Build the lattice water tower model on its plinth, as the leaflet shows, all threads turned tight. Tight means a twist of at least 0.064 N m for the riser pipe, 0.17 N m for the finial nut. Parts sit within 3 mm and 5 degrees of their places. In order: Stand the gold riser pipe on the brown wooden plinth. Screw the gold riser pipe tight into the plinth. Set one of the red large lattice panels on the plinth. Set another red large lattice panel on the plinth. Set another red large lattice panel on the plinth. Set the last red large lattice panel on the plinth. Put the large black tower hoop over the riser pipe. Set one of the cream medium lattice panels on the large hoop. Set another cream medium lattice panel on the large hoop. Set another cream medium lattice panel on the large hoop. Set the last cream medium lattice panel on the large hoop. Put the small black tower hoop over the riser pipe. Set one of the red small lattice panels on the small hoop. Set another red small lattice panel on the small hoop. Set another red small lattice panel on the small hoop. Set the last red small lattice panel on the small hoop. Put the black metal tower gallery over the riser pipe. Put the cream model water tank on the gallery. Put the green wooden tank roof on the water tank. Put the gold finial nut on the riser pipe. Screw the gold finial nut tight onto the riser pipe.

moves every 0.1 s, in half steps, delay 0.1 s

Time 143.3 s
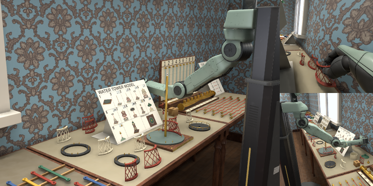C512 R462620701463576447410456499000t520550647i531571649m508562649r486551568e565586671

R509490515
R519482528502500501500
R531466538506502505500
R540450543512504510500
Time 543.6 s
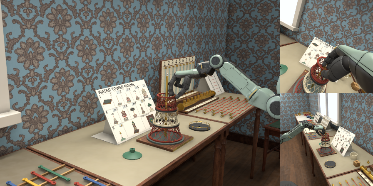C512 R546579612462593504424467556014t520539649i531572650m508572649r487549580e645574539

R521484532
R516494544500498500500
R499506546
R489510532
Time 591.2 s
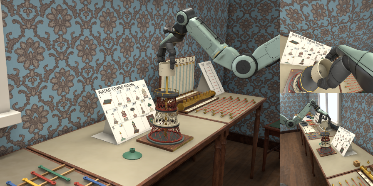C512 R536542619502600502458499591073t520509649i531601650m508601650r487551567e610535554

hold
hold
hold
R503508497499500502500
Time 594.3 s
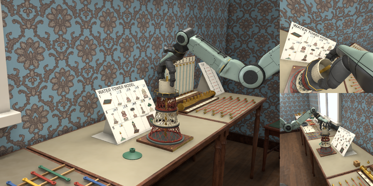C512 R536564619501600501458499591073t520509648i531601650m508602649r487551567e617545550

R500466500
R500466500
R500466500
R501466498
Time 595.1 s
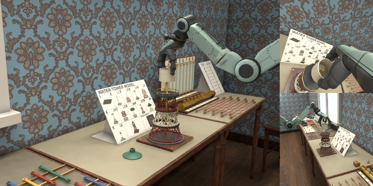C512 R536550619501600502458499591073t520509648i531601650m508602649r487551567e613539553

R501466498
R500468500
R500472500
R500482500
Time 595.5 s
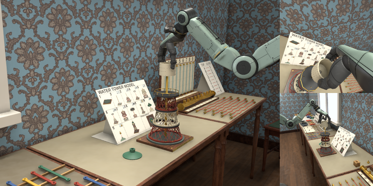C512 R536542619501600502458499591073t520509648i531601650m508602649r487551567e611536554

hold
hold
hold
R500510500
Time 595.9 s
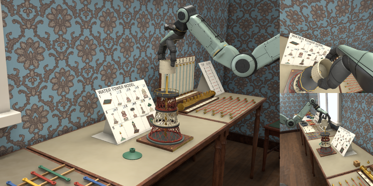C512 R536540619501600501458499591073t520509648i531601650m508602649r487551567e610535555

R500520503
R500530503
R499534502
R500538500
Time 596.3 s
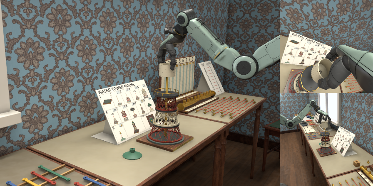C512 R536546619501600501458499591073t520509648i531601650m508602649r487551567e611536554

R500536500
R501536498
R501538498
R500538500
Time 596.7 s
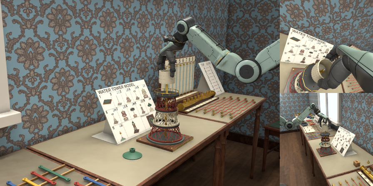C512 R536554619501600501458499591073t520509648i531601650m508602649r487551567e614540552

R500538500
R501538498
R500536500
R500532500
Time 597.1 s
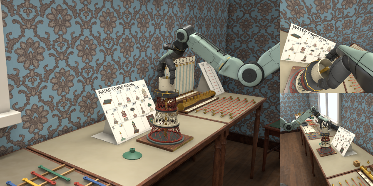C512 R536563619501600501458499591073t520509648i531601650m508602649r487551567e616544550

R500528500t502520499i499490500m500490499
R500516500
hold
hold
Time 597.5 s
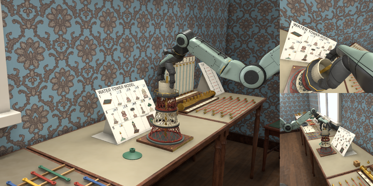C512 R536567619501600502458499591073t520509648i531601650m508602649r487551567e618545550

R500508500
R501512498
hold
hold
R500498500
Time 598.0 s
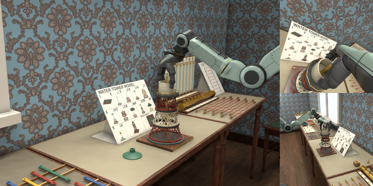C512 R536567619500600502457499590073t520509648i531601650m508602649r487551567e618546549

R500484500
R500472500
R501464498
R501462498
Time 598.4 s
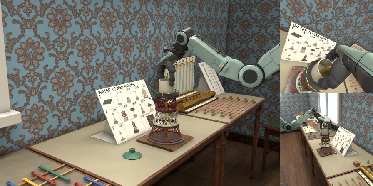C512 R536564619501600501458499591073t520509649i531601650m508602650r487551567e617545550

R500464500
R500468500
R500468500
R500466500
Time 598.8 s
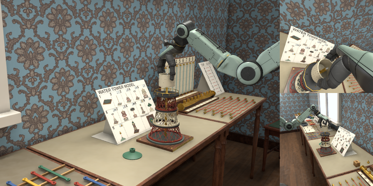C512 R536556619501600501458499591073t520509649i531601650m508602650r487551567e615542551

R502466501
R502466501
R500466500
R500468500
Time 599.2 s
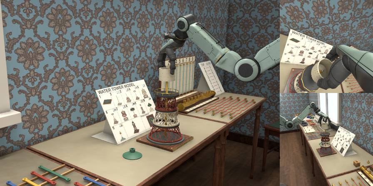C512 R536549619501600501458499591073t520509649i531601650m508602650r487551567e613539553

R501468498
R500466500
R500470500
R501482498
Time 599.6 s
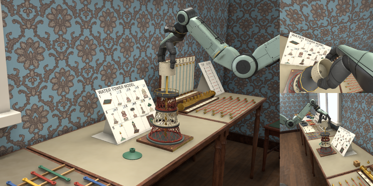C512 R536542619501600501458499591073t520509649i531601650m508602650r487551567e611536554

Rt500520499
hold
hold
R498510499
R497520497
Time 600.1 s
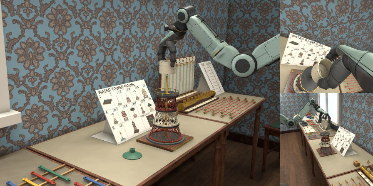C512 R536541619501600501458499591073t520509649i531601650m508602650r487551567e610535555

R498530499
R501534498502500501500
R501538498
R500536500
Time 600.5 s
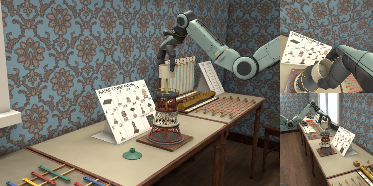C512 R536547619501600502458499591073t520509649i531601650m508602650r487551567e612538553

R500536500
R500536500
R500536500
R501538498
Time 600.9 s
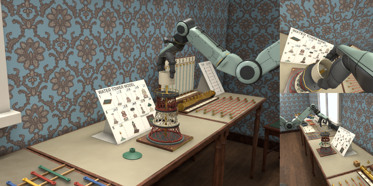C512 R536555619501600502458499591073t520509649i531601650m508602650r487551567e615541551

R501536498
R500534500
R500532500
R501528498
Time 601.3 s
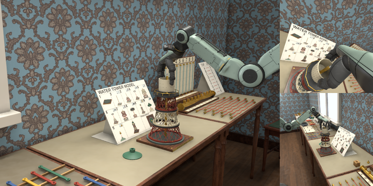C512 R536564619501600502458499591073t520509649i531601650m508602650r487551567e617545550

R500514500
hold
hold
R498508499
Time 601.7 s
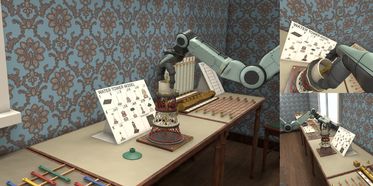C512 R536567619500600502458498591073t519509649i531601650m508602650r487551567e618546549

R498510499
hold
hold
R500496500
R500482500
